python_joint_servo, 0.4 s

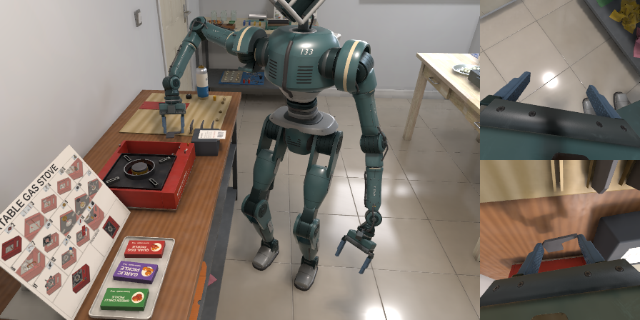R joints 65 110 -104 114 102 -34 -44, 272 -477 862, 32 22 -92, -57 82 0, 67. L joints -11 18 -1 35 -64 25 -122, 224 370 467, 51 -17 -84, -35 -94 -2, 110. Torso joints 432. Base. Camera 1340 557 1618, -71 -46 -53, -53 84 -1
right.servo_j([1.127, 1.919, -1.809, 1.988, 1.778, -0.587, -0.769])
right.gripper.move(0.067)
left.servo_j([-0.193, 0.320, -0.017, 0.608, -1.122, 0.432, -2.128])
left.gripper.move(0.110)
torso.move(0.432)
base.move(0.000, 0.000, 0.000)

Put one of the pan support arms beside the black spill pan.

right.servo_j([1.200, 1.781, -1.625, 2.012, 1.615, -0.979, -0.693])
right.gripper.move(0.057)
left.servo_j([-0.184, 0.315, -0.008, 0.589, -1.117, 0.439, -2.146])
torso.move(0.433)
